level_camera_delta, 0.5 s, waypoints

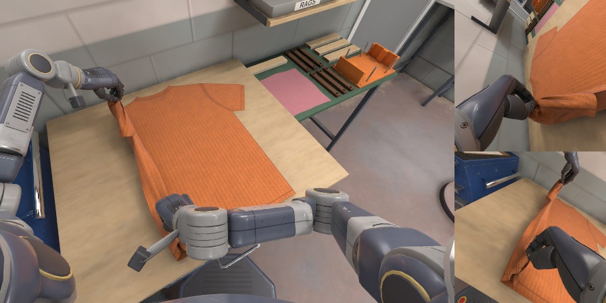R -145 545 124, -18 97 -16, -56 3 83, 0, tips 15 52 119, 18 58 125, 3 56 125, -12 53 121, -28 54 109. L -373 489 522, -13 96 23, -73 6 -68, 0, tips 16 -46 121, 17 -59 126, 3 -55 124, -13 -51 122, -28 -53 110. Base. Head 0 57. Camera 775, 0 84 54, 100 0 0

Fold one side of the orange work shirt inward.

R537501520496500507500t504519488i502481492m501492496r500500500l500501500 L566503535504499505500t504474485i503522491m501508496r500500500l500498500 B501500500 E500499
